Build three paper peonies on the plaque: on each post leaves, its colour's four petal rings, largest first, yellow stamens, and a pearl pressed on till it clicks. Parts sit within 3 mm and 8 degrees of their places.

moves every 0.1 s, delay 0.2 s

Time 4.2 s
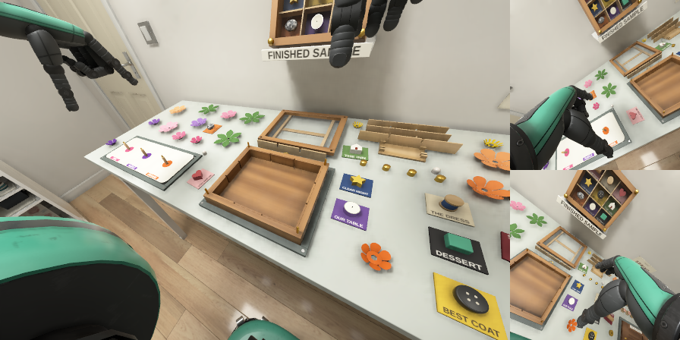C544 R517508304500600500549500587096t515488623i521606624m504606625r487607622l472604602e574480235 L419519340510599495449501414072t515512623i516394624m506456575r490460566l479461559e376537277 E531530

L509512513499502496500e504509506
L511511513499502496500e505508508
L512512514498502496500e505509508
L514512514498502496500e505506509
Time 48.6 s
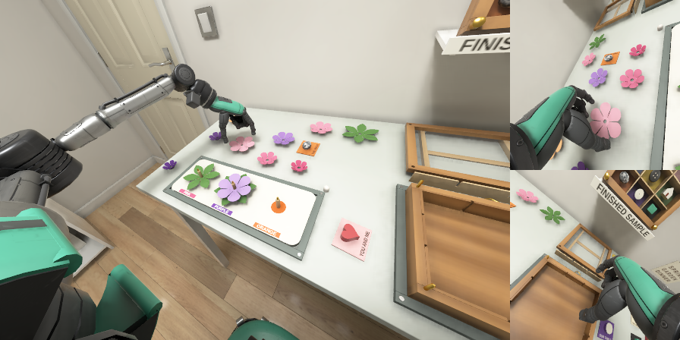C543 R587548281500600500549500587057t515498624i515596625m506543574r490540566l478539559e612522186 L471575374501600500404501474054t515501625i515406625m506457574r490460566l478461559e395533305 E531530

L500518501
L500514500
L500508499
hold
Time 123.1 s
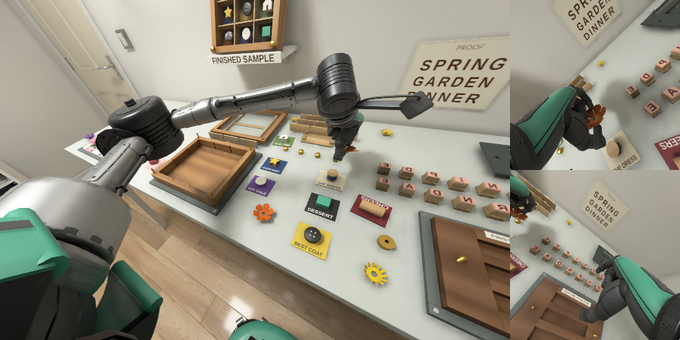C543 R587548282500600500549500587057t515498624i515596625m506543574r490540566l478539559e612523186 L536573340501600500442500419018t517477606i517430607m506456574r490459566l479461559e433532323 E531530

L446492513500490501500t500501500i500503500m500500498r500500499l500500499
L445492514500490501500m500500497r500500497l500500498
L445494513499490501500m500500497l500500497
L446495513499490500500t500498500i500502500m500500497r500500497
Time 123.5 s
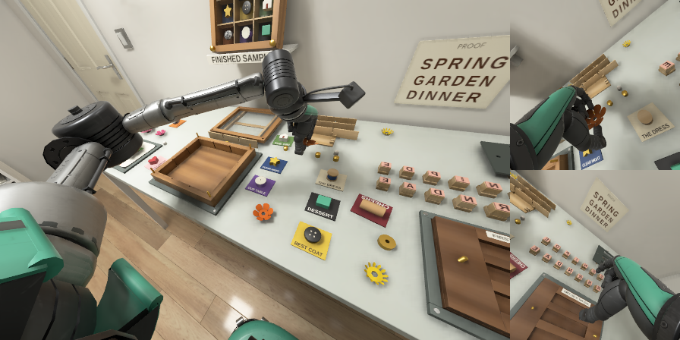C543 R587548282500600500549500587057t515498624i515596625m506543574r490540566l478539559e612523186 L513570346500600500455500411019t517478606i517432607m506456573r490459565l479461559e414531317 E531530

L446496514500490500500m500500497l500499498
L445497514500490501500i500503500r499499498
L445499513500490501500
L446500513500489500500i500502499
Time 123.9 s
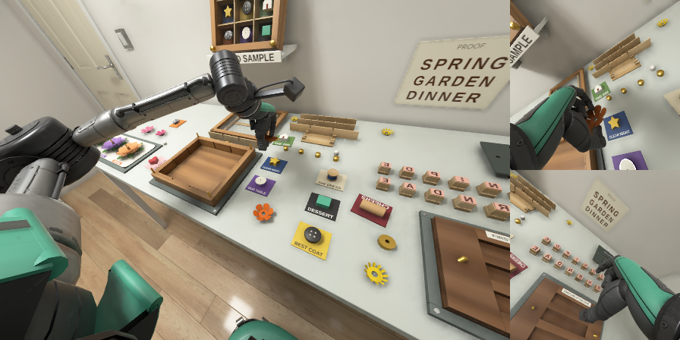C543 R587548282500600500549500587057t515498624i515596625m506543574r490540566l478539559e612523185 L489568352500600500469500405017t517477606i517432608m506456569r491459562l478460556e397532306 E531530

L446500514500489500500m500500501r500500501
L445499514500490500500m500500502l501501501
L445499513500490501500r500501502
L445500513500490501500m500500502l501501502e481501472
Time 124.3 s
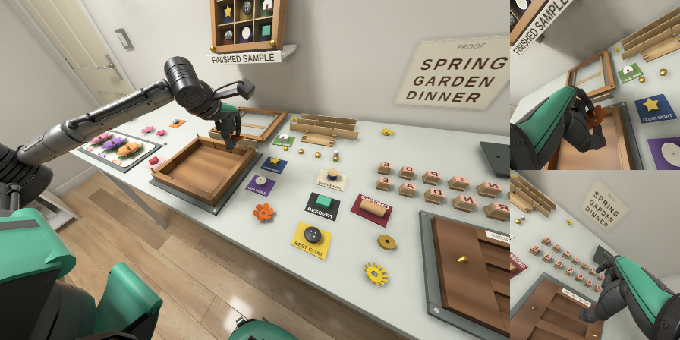C543 R587548282500600500549500587057t515498624i515596625m506543574r490540566l478539559e613523185 L466568357501600500484500401017t517477606i517432608m506456569r490459561l478460556e384531292 E531530

L446500514500490500500r500500502e485503473
L446500514500490500500l500500501e488503476
L445500513500490500500t500501500m500500501
L446499513500490500500
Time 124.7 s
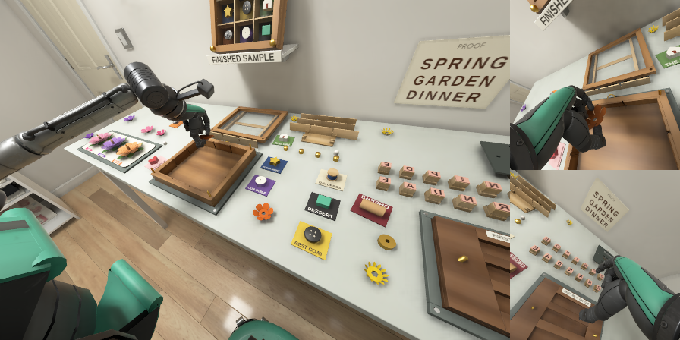C543 R587548282500600500549500587057t515498624i515596625m506543574r490540566l478539559e612523186 L442567363500600500498500400017t517477606i517432608m506456572r490460564l479461558e378532280 E531530

L446500513500489501500i500501500
L446499514500489501500
L445500514500490500500t500499500
L445500513500490500500r500500501l500500501e497502491
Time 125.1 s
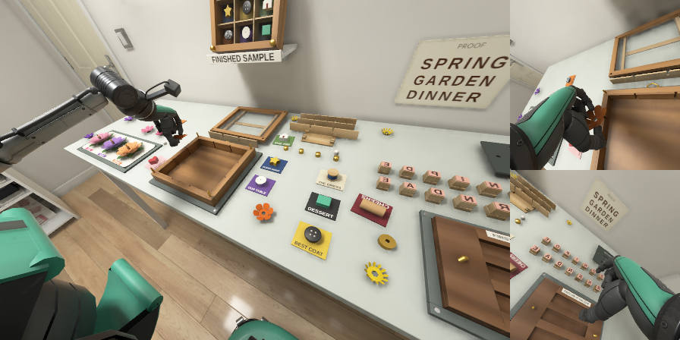C543 R587548282500600500549500587057t515498624i515596625m506543574r490540566l478539559e613523186 L419567369500600500514500401018t517478607i517433608m506456572r490459564l479461558e375531273 E531530

L446500513501490500500e499504497
L446499514501490500500
L445500514500490501500
L446501513500490501500m500500501
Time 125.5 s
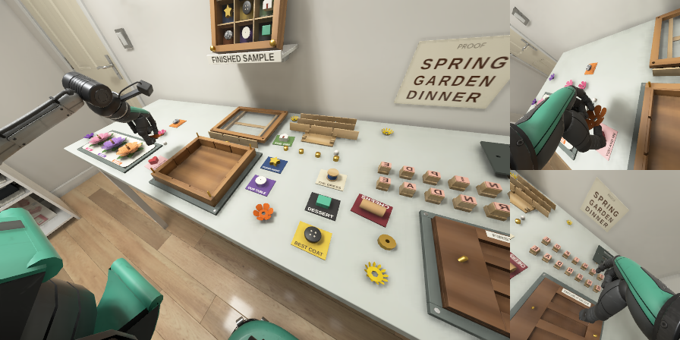C543 R587548282500600500549500587057t515498624i515596625m506543574r490540566l478539559e613523186 L396568375501600500528500404018t517477607i517433608m506456572r490459565l478461559e374532271 E531530

L446501513500490500500
L447501514500490500500
L450501513501490501500
L460500510501492501500
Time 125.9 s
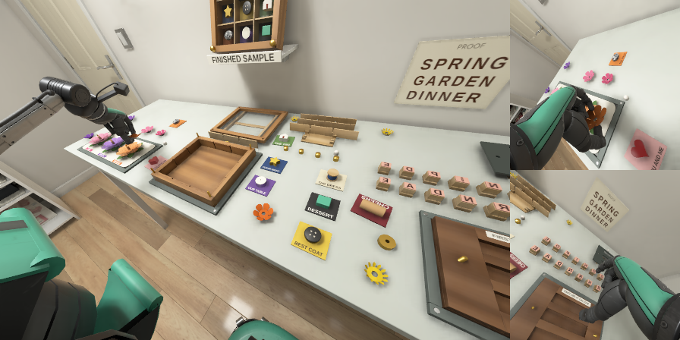C543 R587548282500600500549500587057t515498624i515596625m506543574r490540566l478539559e612523186 L372568380501600499542499409018t517477607i517432608m506456573r490459565l478461559e375531275 E531530

L473499507501494501500
L486499505
L494500502
L498500501
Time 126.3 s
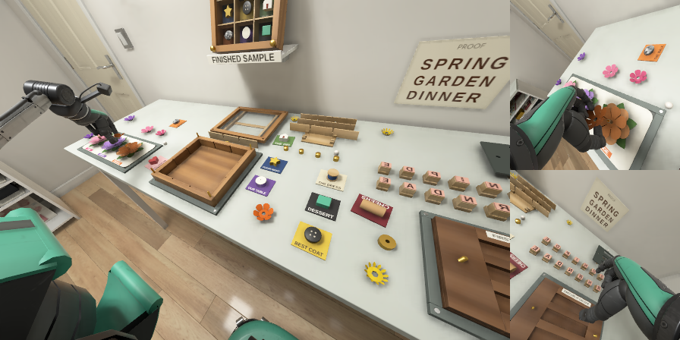C543 R587548282500600500549500587057t515498624i515596625m506543574r490540566l478539559e613523185 L357568384500600500551500414018t517477607i517432608m506456573r490459565l478461559e377531279 E531530

hold
hold
hold
hold
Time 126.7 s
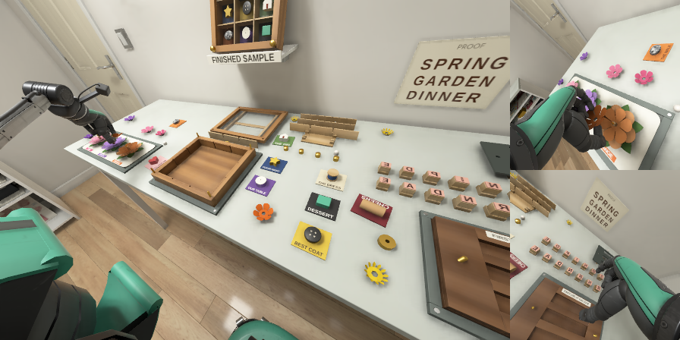C543 R587548282500600500549500587057t515498624i515596625m506543574r490540566l478539559e613523186 L356568384500600500551500414018t517477607i517432608m506456573r490459565l478461559e377531279 E531530

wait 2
L510499504
L521498510
L533498516
L539499519
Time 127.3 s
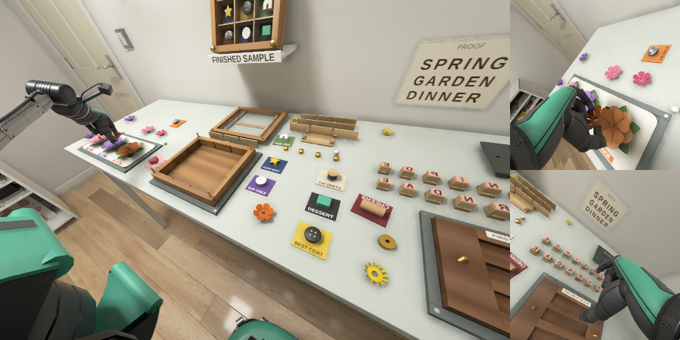C543 R587548282500600500549500587057t515498624i515596625m506543574r490540566l478539559e613523186 L360568386500600500551500414018t517477607i517432608m506456573r490459565l478461559e378531281 E531530

L543502521
L544504521
L544506521
L543507521
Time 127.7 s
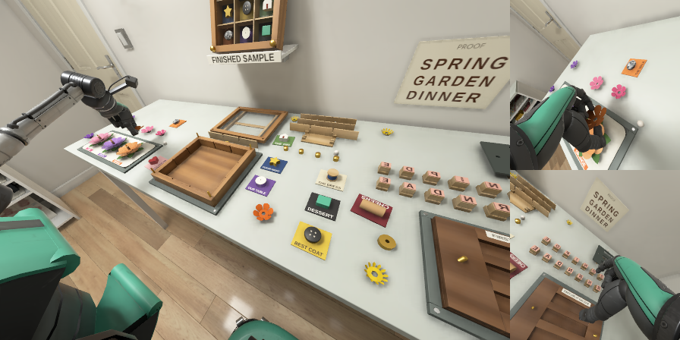C543 R587548282500600500549500587057t515498624i515596625m506543574r490540566l478539559e613523186 L378569395500600500551500414018t517477607i517432608m506456573r490459565l478461559e382531289 E531530

L543510521
L543512521
L541514520
L538514518500499500500e521499522
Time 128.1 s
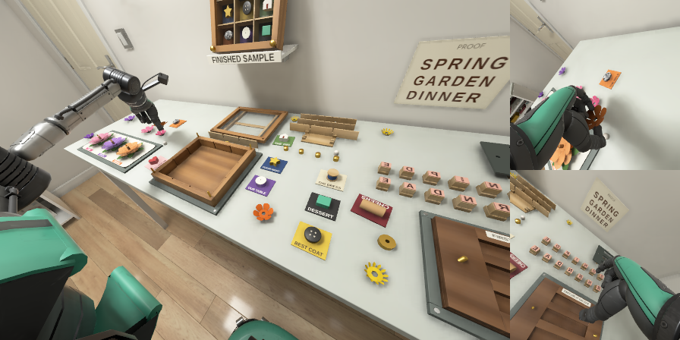C543 R587548282500600500549500587057t515498624i515596625m506543574r490540566l478539559e613523186 L396573404500600500551500414018t517477607i517432608m506456573r490459565l478461559e390533299 E531530

L530512514e518499517
L521508510500500500500
L510512505
L503515502
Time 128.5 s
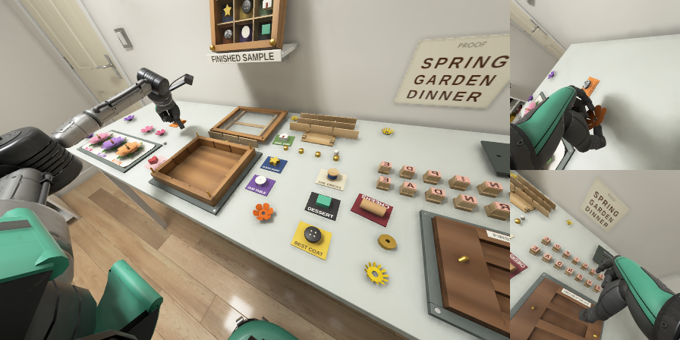C543 R587548281500600500549500587057t515498624i515596625m506543574r490540566l478539559e612522185 L409578410500600500552500415018t517477607i517432608m506456573r490459565l478461559e397533307 E531530

L499514500
L499510499
L500506499
L500503500
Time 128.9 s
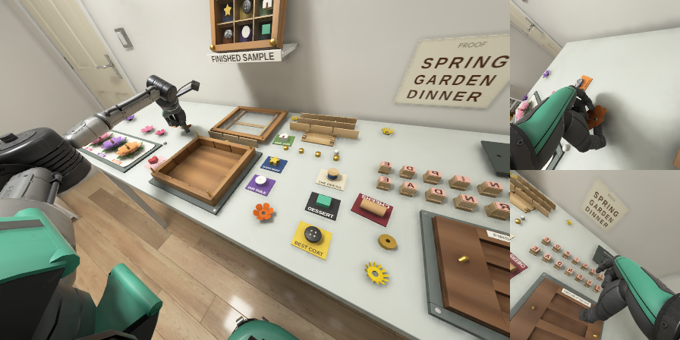C543 R587548282500600500549500587057t515498624i515596625m506543574r490540566l478539559e613522185 L410584411500600500552500414018t517477607i517432608m506456573r490459565l478461559e398534307 E531530

hold
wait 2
L500499499t500501501i500500501
Lt499506506i499493505
Lt496512510i498485509m500500501r500500501
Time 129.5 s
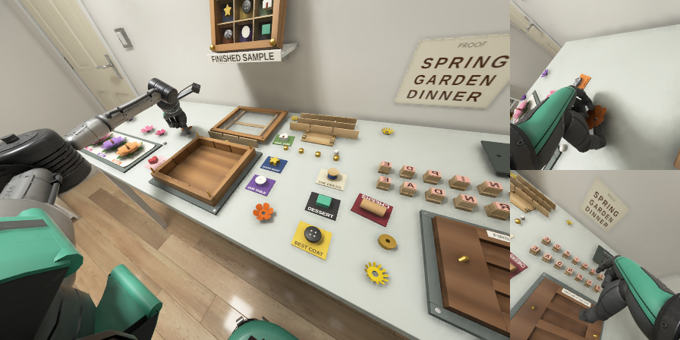C543 R587548282500600500549500587057t515498624i515596625m506543574r490540566l478539559e612523185 L410585411500600500552500414018t517477607i517432608m506456573r490459565l478461559e398534307 E531530

L500498500t497513509i498483508l501500501
L500492500i499486505
L500487500t499504502
L500486500i500498501
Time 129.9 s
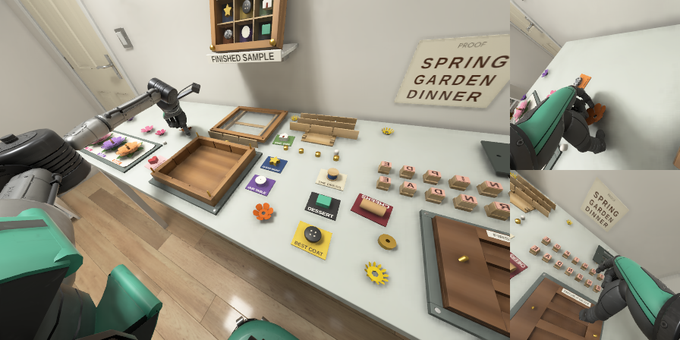C543 R587548282500600500549500587057t515498624i515596625m506543574r490540566l478539559e612523186 L410584411500600500552500414038t514490617i515417618m506457574r490459566l479461559e398534307 E531530

L500487499t501501500i500501500
L500491499t502500500i500502500
L500494500
hold
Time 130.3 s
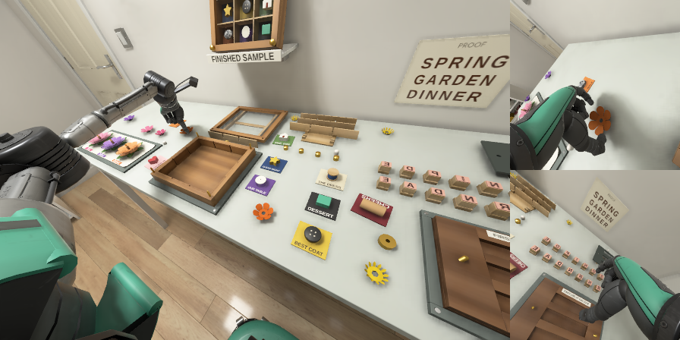C543 R587548282500600500549500587057t515498624i515596625m506543574r490540566l478539559e612522186 L410579411500600500552500414042t513492618i515413619m506457574r490459566l479461560e398533307 E531530

hold
hold
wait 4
L498500498500497500500t500496493i500505493
L497500497500494500500
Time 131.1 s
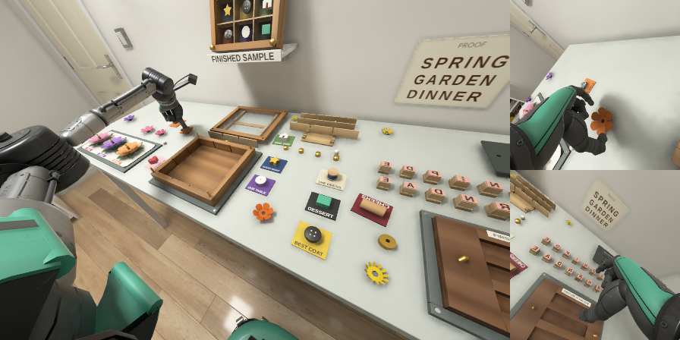C543 R587548282500600500549500587057t515498624i515596625m506543574r490540566l478539559e612522185 L410578411500600500552500414041t515492618i515414619m506457574r490459566l479461560e398533307 E531530

L498499498500495500500t500496493i500504493
Lt500499500i500501500
Lt500497500i500503500m500500498r500500498l500500498
Lt500499501i500501500m500500501r500501500l500500499
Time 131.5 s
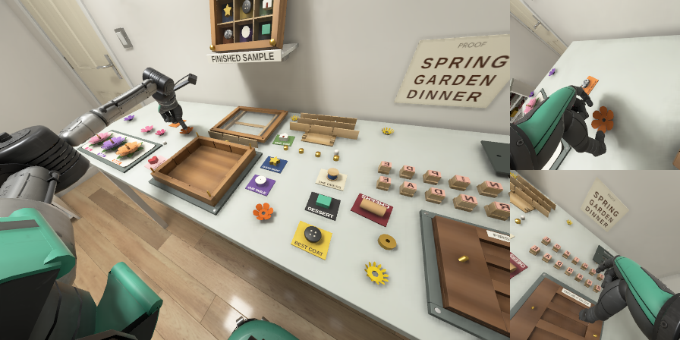C543 R587548282500600500549500587057t515498624i515596625m506543574r490540566l478539559e613522186 L409578410500600500557500418034t515487610i515420611m506457574r490459566l479461560e398533307 E531530

Lt500498499i500502498m500500499r500500499l500500499
Li500501499m500500497r500500498l500500498
L500500499r500500497
Lt500499500m500500497r500500497l500500498
Lm500500498r500499498l500499498
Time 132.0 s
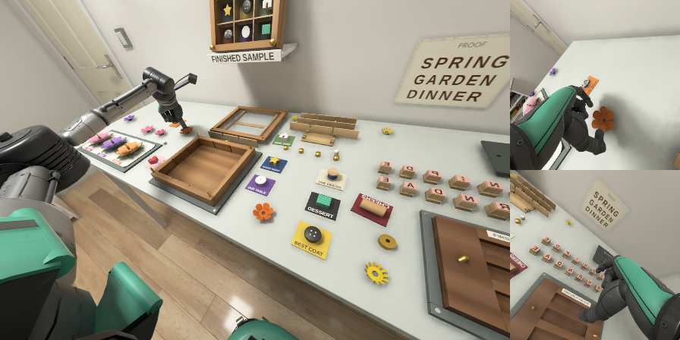C543 R587548282500600500549500587057t515498624i515596625m506543574r490540566l478539559e612522185 L409578410500600500557500418031t515485611i515422611m506456571r490460563l479461557e398533307 E531530

Lm500500498r500499498
L500501500
L500508500
L500515499
L500517499
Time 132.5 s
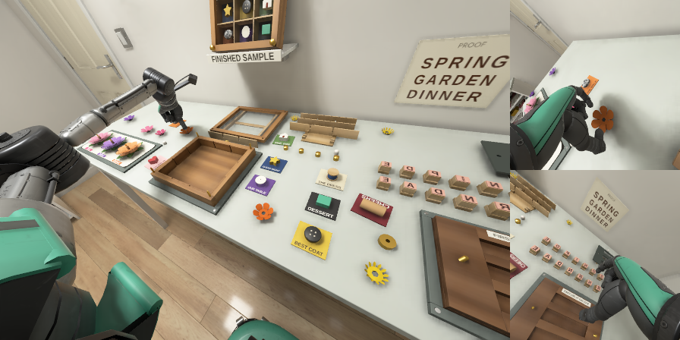C543 R587548282500600500549500587057t515498624i515596625m506543574r490540566l478539559e612523186 L409579410500600500557500418030t515484611i515422611m506456568r490459561l478460555e398533307 E531530

L500514500501500499500i500500499
L500507500
hold
Lt500502500i500499500m500500506r500501505l501501504
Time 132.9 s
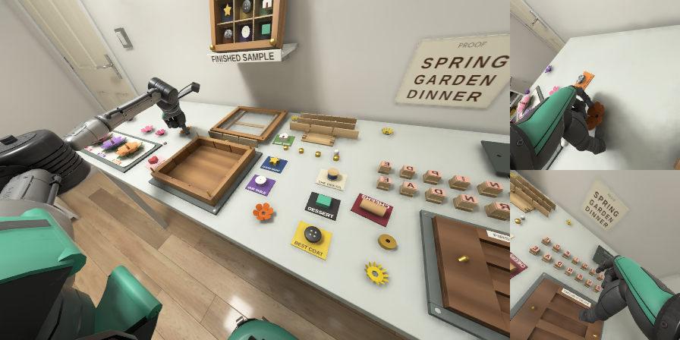C543 R587548281500600500549500587057t515498624i515596625m506543574r490540566l478539559e613522185 L409585410500600500557500418030t515484611i516422610m506456568r490459561l478460555e397535307 E531530

Lt500500499i500501500m500500504r500501503l501501503
Lm500500501r500500501l500500501
Lt501500497i500500498m500500502r500500502l500500502
Lt502495496i501505497
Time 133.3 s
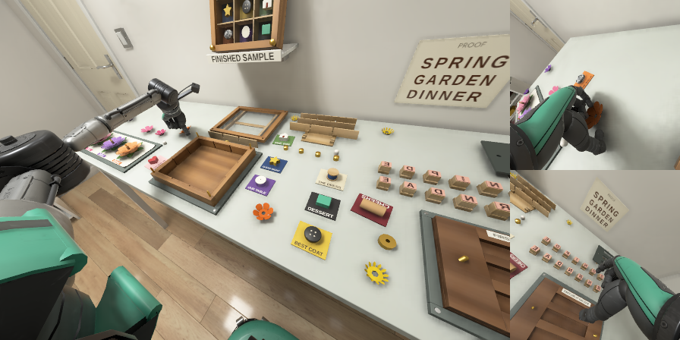C543 R587548282500600500549500587057t515498624i515596625m506543574r490540566l478539559e612522185 L409585410501600500557500418030t515485610i516423610m506457572r490460564l479461558e397535307 E531530

Lt501494498i500501499
Lt500498499i500502499m500500499r500500499l500500499
Lt500499499i500502500m500499500r499500500l501500500
Lt501497499i501505499l501500500
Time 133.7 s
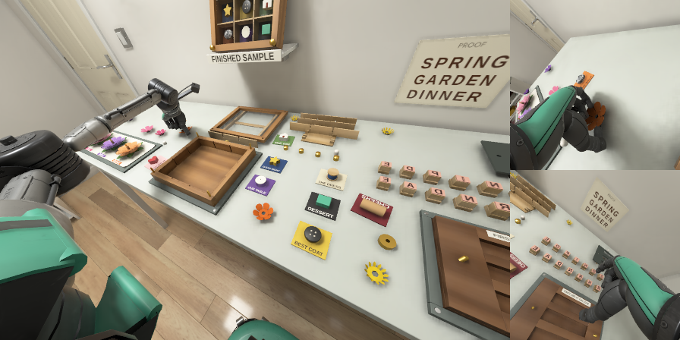C543 R587548282500600500549500587057t515498624i515596625m506543574r490540566l478539559e612522186 L409585410501600500557500418024t516480607i516425608m506457574r490460566l479461559e397535307 E531530

Li501505500m500500501r500500501l500500501
hold
Lt500498500
hold
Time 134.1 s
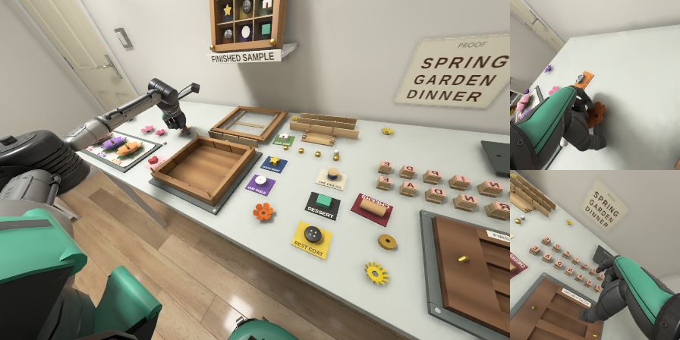C543 R587548282500600500549500587057t515498624i515596625m506543574r490540566l478539559e612522185 L409585410501600500557500418019t517477606i517430608m506456574r490460566l479461560e397535307 E531530

L500498499t499500500i500502500m500500499l500500499
L498492498t500500499i500502499m500500497r500500497l500500498
L493484497t500499500i499500500m499500500r499500500l501500500
L480481491i500499500m500500501r500500501
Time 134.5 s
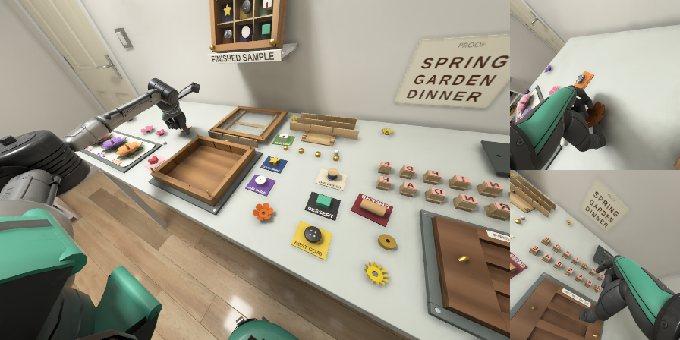C543 R587548281500600500549500587057t515498624i515596625m506543574r490540566l478539559e612522185 L409584409501600500557500418017t517476606i517432607m506456573r490460565l478461559e397534306 E531530

L466481484500501500500t500500501
L458481480500502500500i500499500
L456482478
L455484478499501500500
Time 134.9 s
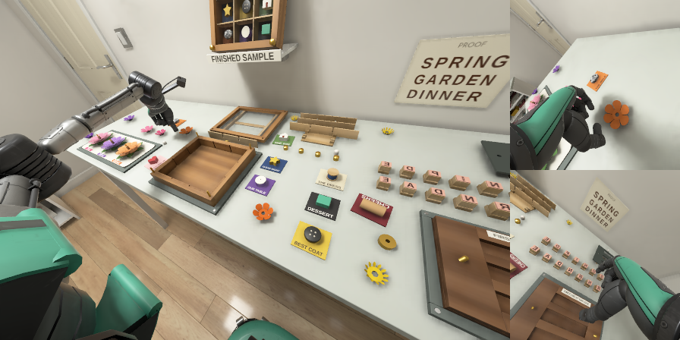C543 R587548282500600500549500587057t515498624i515596625m506543574r490540566l478539559e612522186 L397576404500600501556500417017t517476607i517431607m506456574r490460566l479461560e390533299 E531530

L454486478499502500500
L453489478500502500500
L453491478
L454494478500501500500
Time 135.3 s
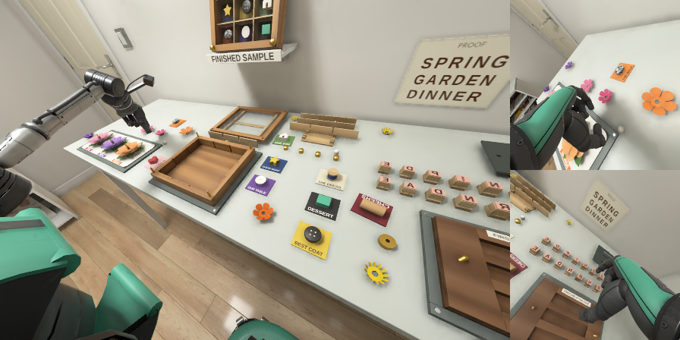C543 R587548282500600500549500587057t515498624i515596625m506543574r490540566l478539559e612523185 L377570394500600500554500416017t517476607i517430607m506456574r490460566l479461560e382531289 E531530

L456497479500502500500
L466498483e492504485
L477499489e496504491
L488500494
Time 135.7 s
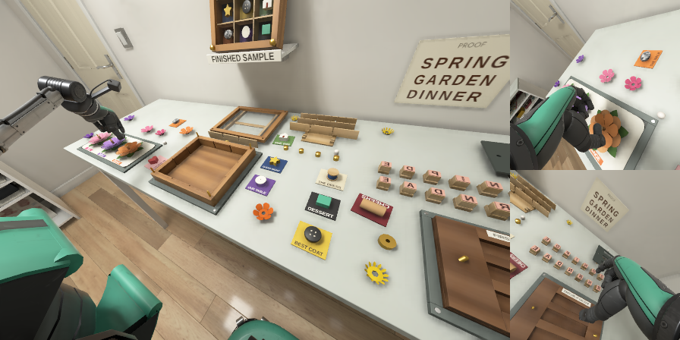C543 R587548282500600500549500587057t515498624i515596625m506543574r490540566l478539559e613523186 L359568386500600500552500415017t517476607i517430607m506456574r490460566l479461560e378531280 E531530

L494501497
hold
L500500500
hold
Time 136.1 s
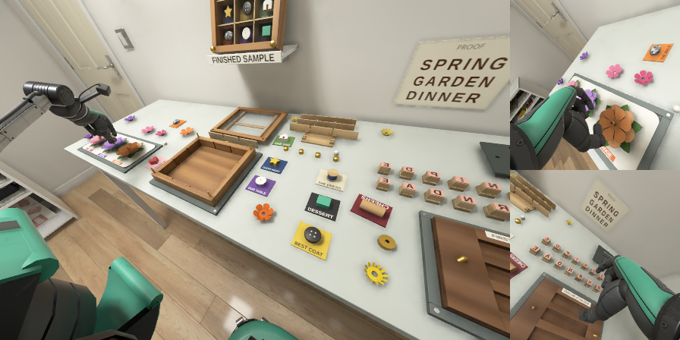C543 R587548282500600500549500587057t515498624i515596625m506543574r490540566l478539559e612523186 L356568384500600500552500415017t517476607i517430607m506456574r490460566l479461560e377532279 E531530

hold
L500499500
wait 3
L512499506t499506500i499494500
L526499512500501500500t499510501i499491501
L539500518i499492501
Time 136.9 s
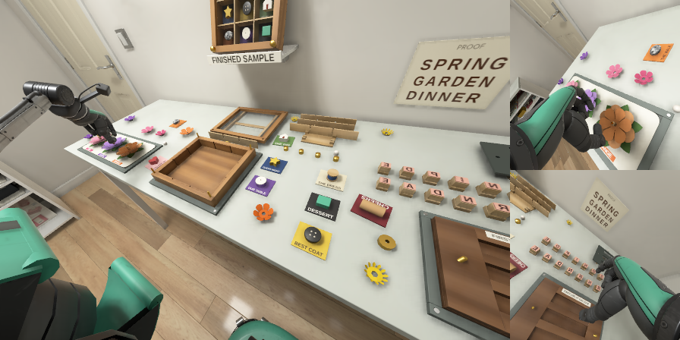C543 R587548282500600500550500587057t515498624i515596625m506543574r490540566l478539559e613523186 L358568385500600500552500415019t517477607i517429608m506456574r490460566l479461560e377532280 E531530

L546501521
L550504524
L550507524
L550510523
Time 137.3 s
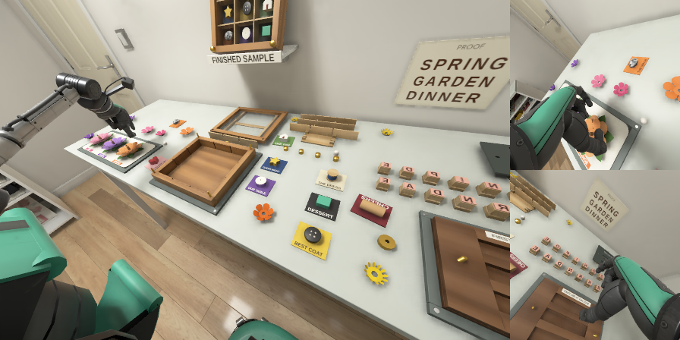C543 R587548282500600500550500587057t515498624i515596625m506543574r490540566l478539559e613523186 L376569394500600500551500414031t516485608i516421609m506456574r490460566l479461560e381532288 E531530

L550512523500501500500
L548515523
L545516521
L535514516
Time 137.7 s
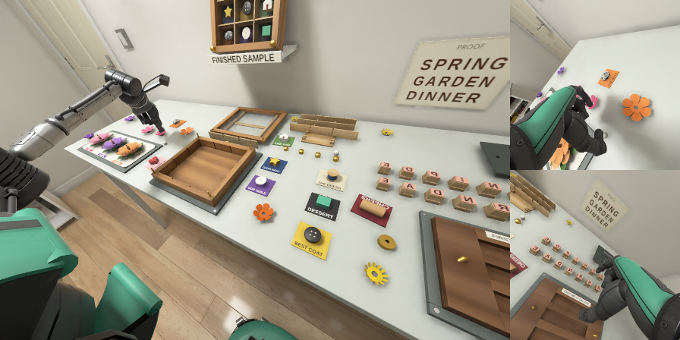C543 R587548282500600500549500587057t515498624i515596625m506543574r490540566l478539559e613523186 L395574403500600500551500414031t516486608i516421609m506456574r490460566l479461560e387532296 E531530

L524510511
L513506506
L506502503
hold
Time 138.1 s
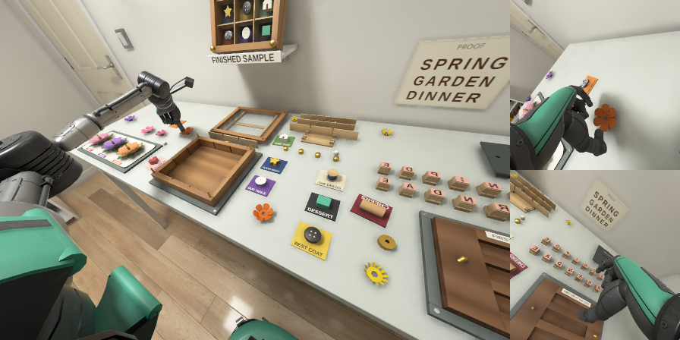C543 R587548282500600500549500587057t515498624i515596625m506543574r490540566l478539559e612523186 L409580409500600500550500414031t516486608i516421609m506456574r490460566l479461560e396534306 E531530

hold
hold
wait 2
L500506500
L500513501500501500500
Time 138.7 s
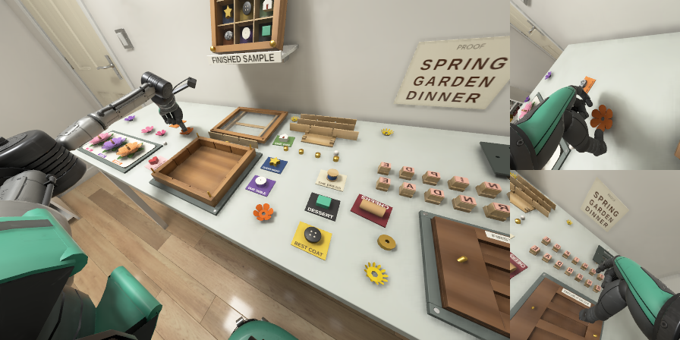C543 R587548282500600500549500587057t515498624i515596625m506543574r490540566l478539559e613523186 L409580410500600500550500414031t516486608i516421609m506456574r490460566l479461560e396534306 E531530

L500514501
L500511500
L500506500
hold
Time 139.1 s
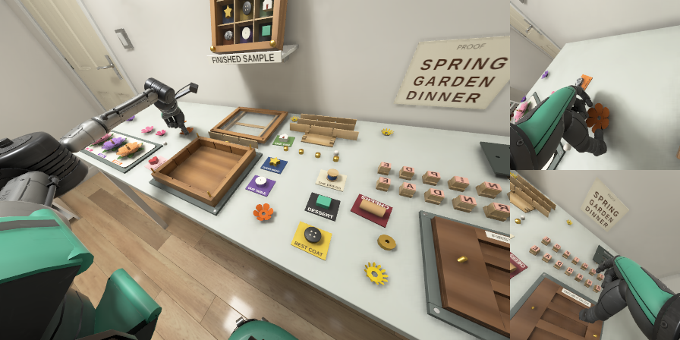C543 R587548282500600500549500587057t515498624i515596625m506543574r490540566l478539559e613523185 L409585410500600500550500413031t516486608i516421609m506456574r490460566l479461560e397535306 E531530

hold
hold
hold
Lt501495499i501505499
